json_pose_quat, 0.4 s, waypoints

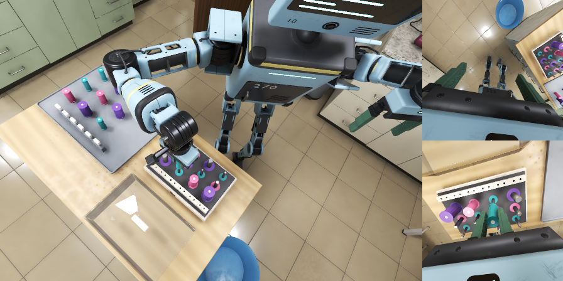R 433 -363 1031, 1 0 -100, -62 -79 0, 23. L 412 129 1285, 0 0 -100, 0 -100 0, 110. Base. Camera 695 -343 1692, -46 11 -88, -1 99 13
{"right": {"position": [0.433, -0.363, 1.031], "rotation": [0.001, -0.945, 0.327, -0.003], "gripper": 0.023}, "left": {"position": [0.412, 0.129, 1.285], "rotation": [0.000, -1.000, 0.000, 0.000], "gripper": 0.110}, "base": [0.000, 0.000, 0.000]}

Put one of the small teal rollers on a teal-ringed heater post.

{"right": {"position": [0.434, -0.365, 0.997], "gripper": 0.012}}
